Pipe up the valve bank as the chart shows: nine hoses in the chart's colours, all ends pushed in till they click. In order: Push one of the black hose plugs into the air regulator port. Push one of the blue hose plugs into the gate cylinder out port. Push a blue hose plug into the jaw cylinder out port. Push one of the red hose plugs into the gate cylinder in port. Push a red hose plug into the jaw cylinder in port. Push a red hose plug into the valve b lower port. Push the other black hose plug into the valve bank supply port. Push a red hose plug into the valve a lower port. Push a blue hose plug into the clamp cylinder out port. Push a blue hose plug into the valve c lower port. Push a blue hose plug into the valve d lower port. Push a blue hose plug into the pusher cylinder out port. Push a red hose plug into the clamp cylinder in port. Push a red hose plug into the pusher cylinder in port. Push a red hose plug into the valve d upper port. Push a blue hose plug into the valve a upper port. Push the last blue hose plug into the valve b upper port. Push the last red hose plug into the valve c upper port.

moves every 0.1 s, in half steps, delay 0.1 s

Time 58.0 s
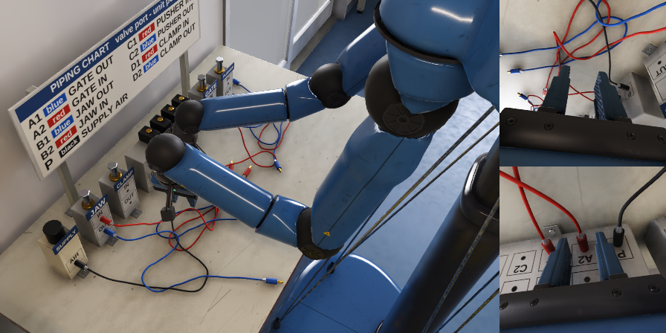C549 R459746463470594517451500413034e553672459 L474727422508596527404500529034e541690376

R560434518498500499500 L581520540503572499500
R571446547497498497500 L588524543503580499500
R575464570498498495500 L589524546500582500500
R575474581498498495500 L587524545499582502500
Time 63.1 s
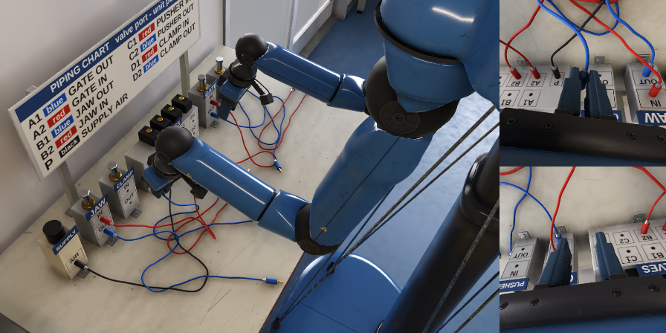C549 R494727494475596513454500411034e585688469 L455732429474594523434500425012e539689378

L464582504500482500500
L482574508
L491550507
L496524505
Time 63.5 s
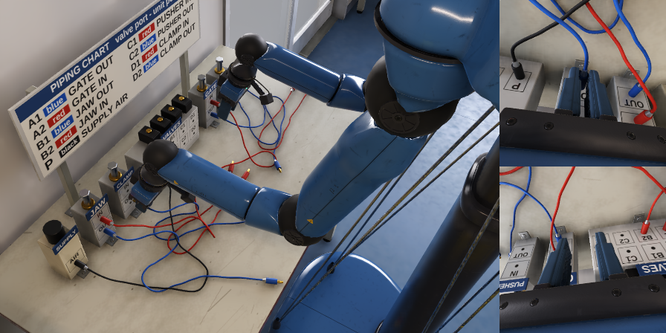C549 R494727494475596513454500411034e585688469 L445748429471594517451500413012e533687382

L502508501
hold
hold
hold
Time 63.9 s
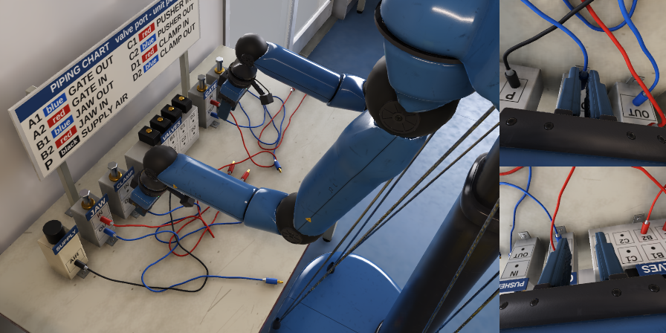C549 R494727494475596513454500411034e585688469 L445750430470594517451500413012e532687382

L494500504
L486500507
L484498508
L481498509499500502500
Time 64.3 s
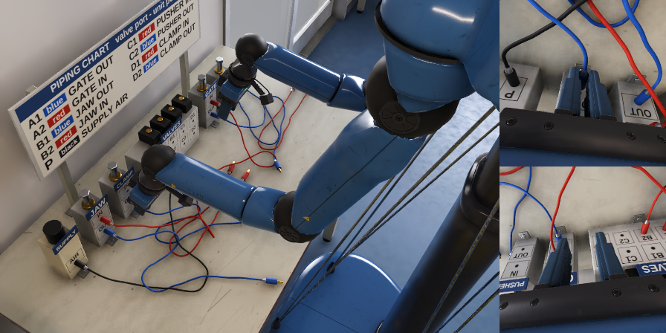C549 R494727494475596513454500411034e585688469 L443750430470594517451500413012e531687383

L480498511501500503500
L477498514502500505500
L475496513
L470494516
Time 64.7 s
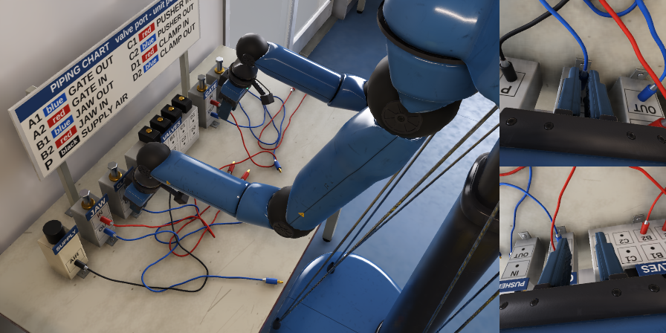C549 R495726494475596513454500411034e585688469 L441750432470594516451500413012e527685385

L472494514504500506500
L480492511
L489494506502500505500
L497496501501500503500
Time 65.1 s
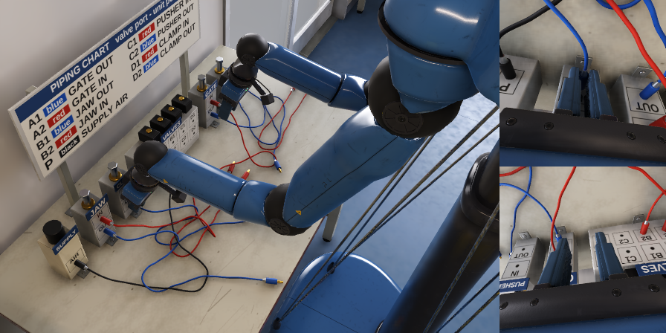C549 R494726494475596513454500411034e585688469 L440750432471594516451500413012e527685385

L500498500
hold
hold
R507500509 L497498501502500501522
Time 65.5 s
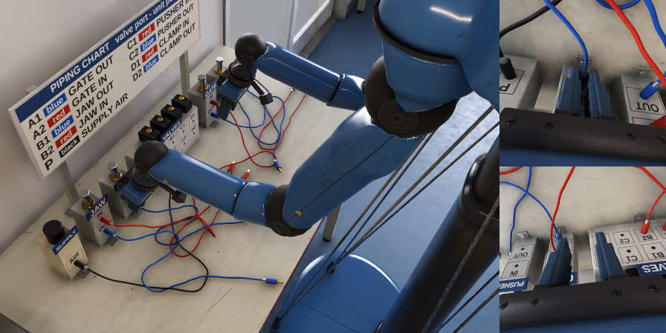C549 R494727494475596513454500411034e584688469 L440750432471594516451500413012e527685385

R513502521
R520504530
R527504539501502503500 L500494500
R531504545 L506478496
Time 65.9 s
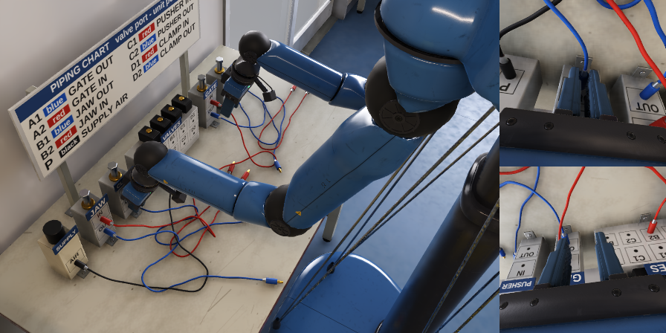C549 R497727500475596513454500411034e588688470 L440749432471594517451500413024e527685385

R530504547502502501500 L516456492
R530506547502502501500 L526428489500504500500
R531506545501502503500 L538414488500512500500
R531504545501502503500 L556434491500538500500
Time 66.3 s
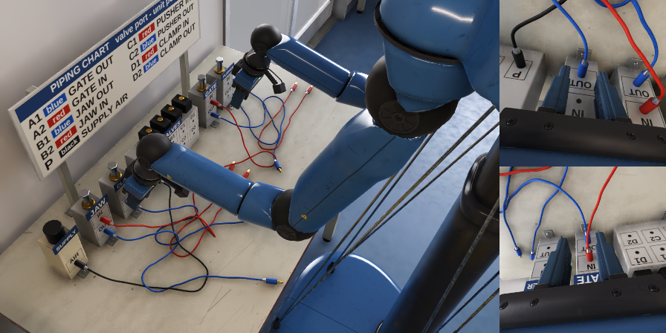C549 R503728509474596514453500412034e591689471 L443740431470594517450500413034e531687383

R530504547502502501500 L570466499500562500500
R528506548502502501500 L574490505500574500500
R525508549501502503500 L575506507498580499500
R521510550 L576510505498580499500
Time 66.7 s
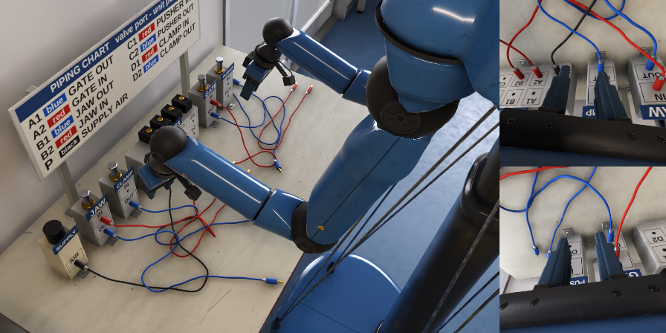C549 R510730519473595515452500412034e594689472 L457730430479594528420500441034e539689378

R518512551502502501500 L576510505501580498500
R513512553 L574510505501580498500
R511514552502502501500 L575510503500580500500
R506516552 L575510501500578500500
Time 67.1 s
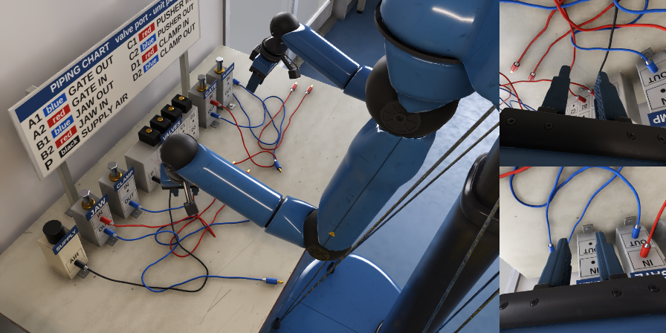C549 R514732531472595516451499413034e594689475 L474732432499594534400500499034e544690375

R502516553502502501500 L574508500500578500500
R500516552502504501500 L574508500498578499500
R498518551 L574510498497578501500
R496520550 L571510497493578506500
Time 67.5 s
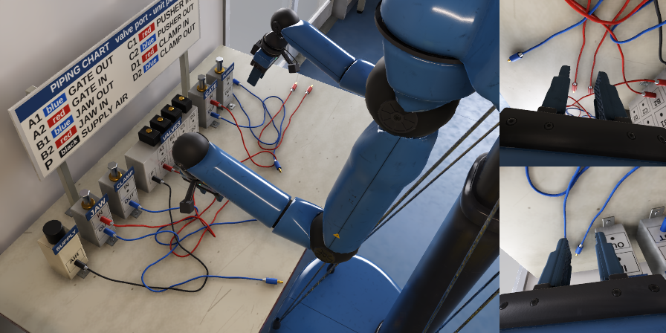C549 R514737544471594517449500414034e589687481 L493735432520594526422500562034e548691374

R493520549501502503500 L566510497492578510500
R485520546 L566510497494578510500
R476522542 L569512496497576507500
R469524533 L572526498500566500500
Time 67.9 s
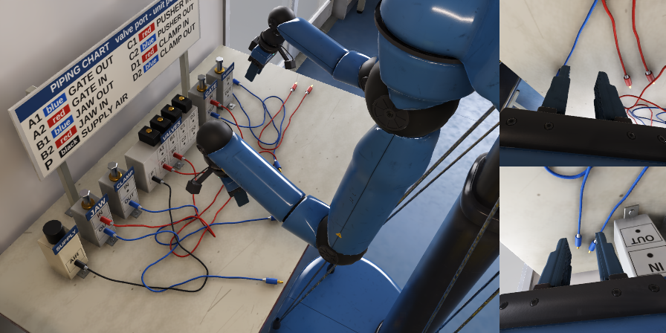C549 R511742555470594517448500414034e584684489 L508737431524597507471500596034e553691372

R466522525 L574540498500550494500
R472516516 L561540499501528487500
R481510509 L540532502501510483500
R491504505 L521518502501500487500
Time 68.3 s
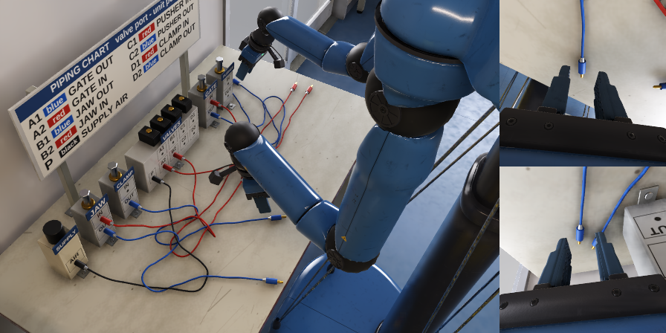C549 R505746560471594517448500414034e579681493 L521744431529596499502500600034e555691370

hold
hold
hold
R495516507500512500493
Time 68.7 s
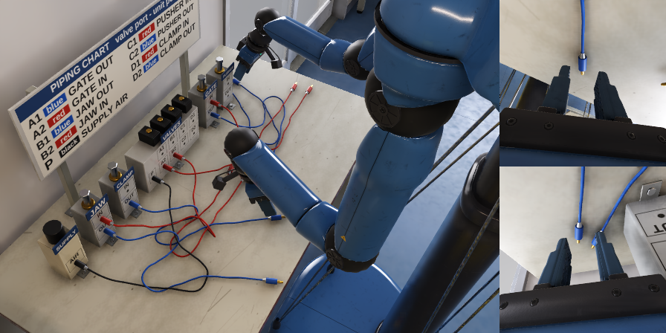C549 R504747561470594518448500415034e578680494 L524747431534594499503500600034e555691370

R490534513500522500500
R490540513500520500500
R491540511500514500500
R495532507
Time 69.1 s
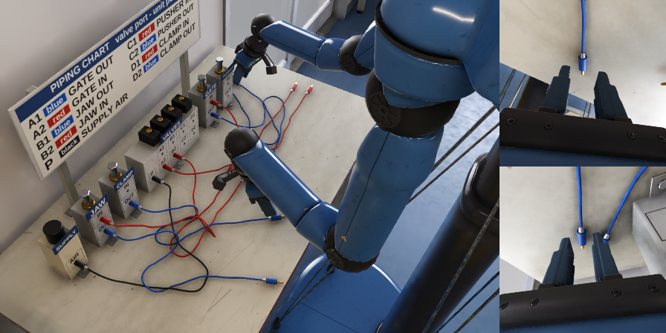C549 R502754563473594521437500422027e573677498 L524747431534594499502500600034e555691370

R497518503
R500508500
hold
R500500500
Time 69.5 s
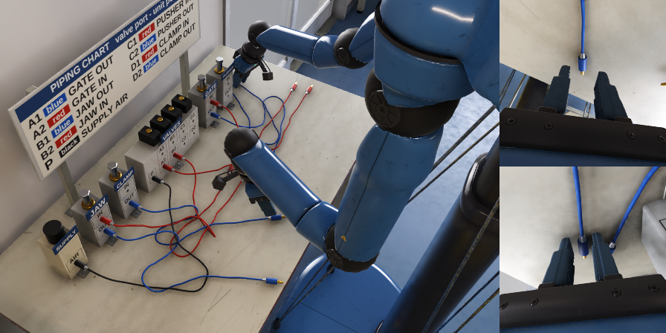C549 R502758564473594522436500423027e571675499 L524747431534594499502500600034e555691370

R500500500500500500480
hold
hold
R500498500
hold
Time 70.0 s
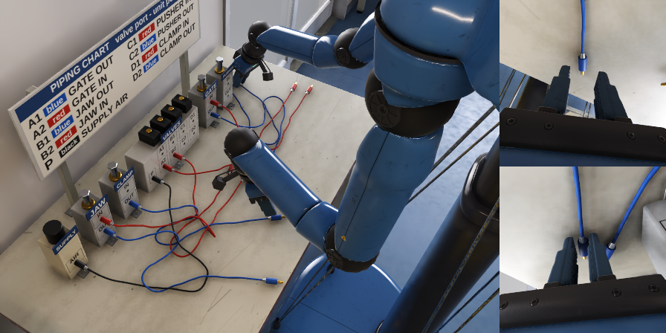C549 R502758564473594522436500423014e571675499 L524747431534594499502500600034e555691370

hold
hold
hold
R508480497500498500500
R516456492500496500500
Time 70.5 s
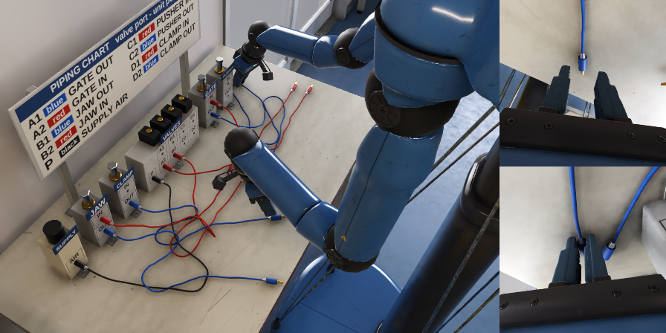C549 R502756564473594522437500423012e573676498 L524747431534594499502500600034e555691370

R534436482500494500500 L501500498500498500500
R548424468500490500500 L501500498500496500500
R564430451500486500500 L501498498500496500500
R572442437500484500500 L501498498500496500500
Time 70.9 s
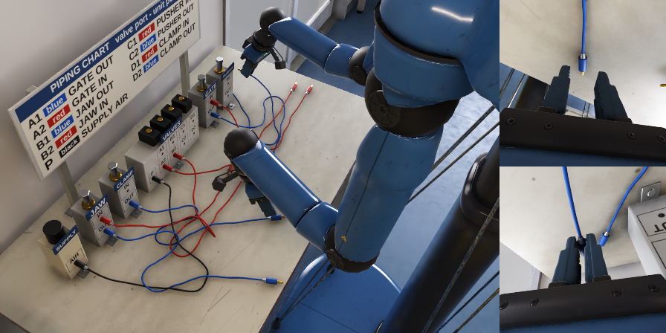C549 R510742558472594520441500419012e581682491 L524747431534594500501500600034e555691370

R561452421500482500500 L501500498500496500500
R540458408499482497500 L500500500500496500500
R505470398499482497500 L498500499500496500500
R471482393498484499500 L498500499500496500500
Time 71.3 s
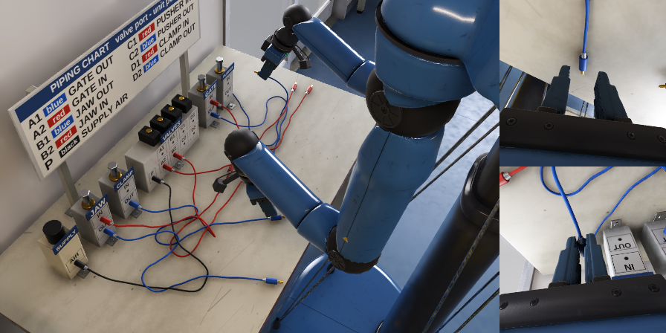C549 R521732540470594517453500412012e595689477 L524747431534594501498500600034e556691369

R454486392498486499500 L498500499500496500500
R451488393498486499500 L498500499500496500500
R448490396499488502500 L500500500500496500500
R443492398 L500498500500496500500
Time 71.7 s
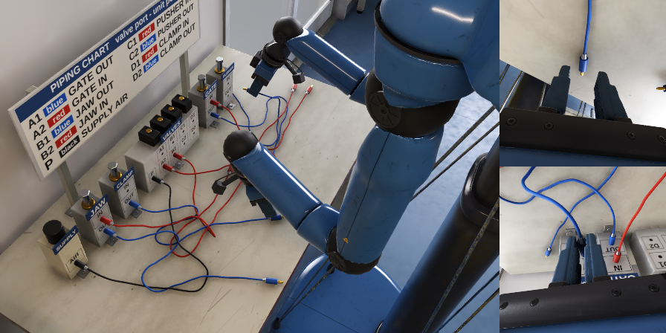C549 R512729517469594513462501407012e598690470 L524747431534594502494500600034e556691369

R434494403498500499500 L501498498500496500500
R425500410498506499500 L501500498500496500500
R418502416499512502500 L498500499500496500500
R419504419499514502500 L498500499500496500500
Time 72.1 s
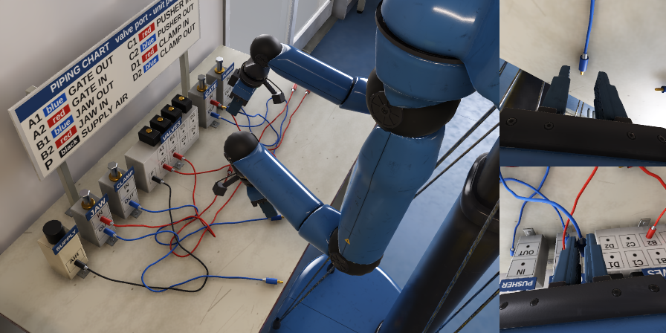C549 R497728496469594514460501408012e592689468 L524747431534594503491500600034e556691369

R419516425498512499500 L501500498500496500500
R423534435498512499500 L501500498500496500500
R442562463499508502500 L500500500500496500500
R462586493 L500498500500496500500
